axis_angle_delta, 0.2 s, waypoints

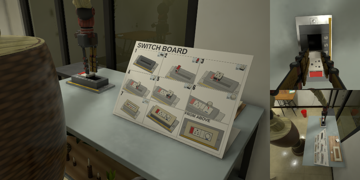R 680 188 91, 0 0 -100, -98 19 0, 31. Base. Camera -180 -470 399, 84 40 -37, 42 -91 0

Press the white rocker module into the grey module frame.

position: -0.2 0.0 -1.4
base: 0.0 -0.1 0.0
